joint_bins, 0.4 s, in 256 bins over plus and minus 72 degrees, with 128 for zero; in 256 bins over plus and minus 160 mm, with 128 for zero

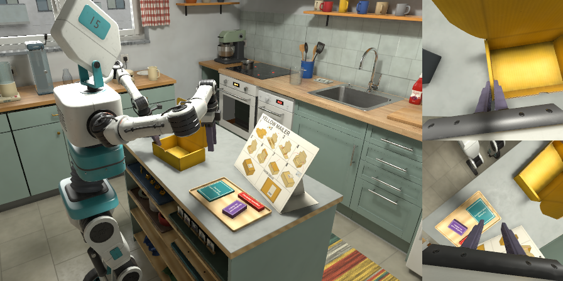R joints 118 56 -106 105 -76 89 -88, 461 -274 211, 9 2 -100, 69 71 8, 50. L joints 107 40 -121 132 -112 70 104, 394 166 58, 30 4 -95, 15 -99 0, 9. Torso joints 398. Base. Camera -203 -1300 808, 49 76 -43, 84 -54 0

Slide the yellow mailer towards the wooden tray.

123 132 129 127 126 129 91 100 126 122 130 134 126 132 140 0 128 128 128 128
